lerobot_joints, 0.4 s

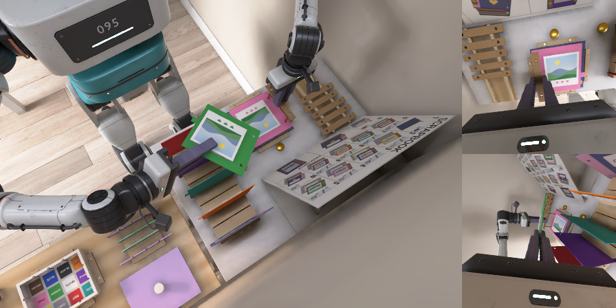R joints 71 36 -65 95 127 -56 36, 459 51 246, -12 93 -36, 4 -36 -93, 5. L joints 94 73 -96 114 91 -88 38, 399 348 83, 0 0 -100, -5 -100 0, 19. Torso joints 282. Base. Camera 664 -62 859, -25 22 -94, 57 82 4
{"right_j1.pos": 70.9, "right_j2.pos": 36.2, "right_j3.pos": -64.7, "right_j4.pos": 94.7, "right_j5.pos": 126.8, "right_j6.pos": -55.9, "right_j7.pos": 36.2, "right_grip.pos": 4, "left_j1.pos": 94.5, "left_j2.pos": 72.5, "left_j3.pos": -96.1, "left_j4.pos": 113.9, "left_j5.pos": 90.7, "left_j6.pos": -88.0, "left_j7.pos": 38.4, "left_grip.pos": 15, "t1.pos": 282.3, "forward.pos": 0.0, "left.pos": 0.0, "turn_left.pos": 0.0}

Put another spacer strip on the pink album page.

{"right_j1.pos": 70.9, "right_j2.pos": 36.2, "right_j3.pos": -64.7, "right_j4.pos": 94.6, "right_j5.pos": 126.8, "right_j6.pos": -56.0, "right_j7.pos": 36.0, "right_grip.pos": 0, "left_j1.pos": 93.9, "left_j2.pos": 72.6, "left_j3.pos": -96.4, "left_j4.pos": 114.2, "left_j5.pos": 89.9, "left_j6.pos": -87.2, "left_j7.pos": 38.4, "left_grip.pos": 7, "t1.pos": 282.3, "forward.pos": -0.2, "left.pos": 0.0, "turn_left.pos": 0.0}
